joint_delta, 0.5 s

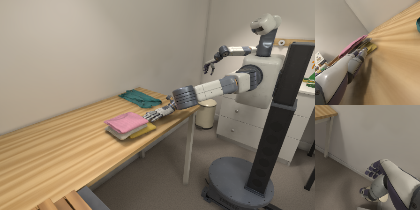R joints 128 79 -122 128 -112 69 -122, 478 -329 915, 0 0 -100, 100 -9 0, 44, tips 15 17 124, 21 76 126, 4 77 125, -12 77 122, -28 78 109. L joints 77 61 -109 117 23 -109 132, 478 427 749, 16 39 -91, -33 -84 -42, 30, tips 55 -104 74, 27 -144 96, 5 -154 101, -17 -145 97, -40 -123 85. Torso joints 560. Base. Camera -100 1161 1315, 55 -72 -42, -79 -61 1

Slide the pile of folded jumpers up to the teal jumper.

R499497500498501499501501t500500500i500500500m500500500r500500500l500500500 L487483510507519493514485t499500500i500507507m500514513r500507508l500500500 B500500500
